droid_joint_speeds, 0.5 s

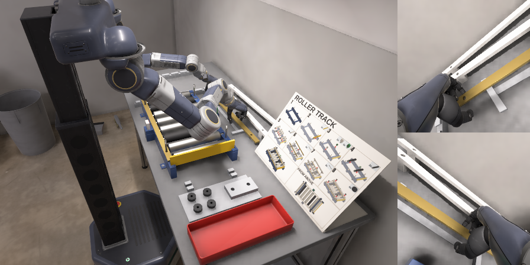R joints 12 49 -79 67 16 -62 62, 578 -11 26, 0 0 -100, 100 2 0, 24, tips 15 20 125, 15 75 125, 6 43 74, -10 40 66, -22 39 59. L joints 55 44 -85 79 25 -52 33, 570 245 25, 1 0 -100, -100 -3 -1, 25, tips 15 -20 124, 16 -75 125, 7 -44 74, -10 -40 66, -21 -39 60. Torso joints 639. Base. Camera 15 -963 794, 28 74 -61, 93 -37 -1

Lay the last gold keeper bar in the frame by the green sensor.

[0.00, 0.00, 0.00, 0.00, 0.00, 0.00, 0.00, 0.85, 0.000, 0.010, 0.000, 0.000, 0.000, 0.000, 0.000, 0.000, 0.000, 0.000, 0.000, 0.000, 0.000, 0.000, 0.000, 0.00, 0.00, 0.00, 0.00, 0.00, 0.00, 0.00, 0.85, -0.001, -0.011, 0.000, -0.001, 0.008, 0.000, 0.000, 0.000, 0.000, 0.000, 0.000, 0.000, 0.000, 0.000, 0.000, 0.000, 0.000, 0.000, 0.000]
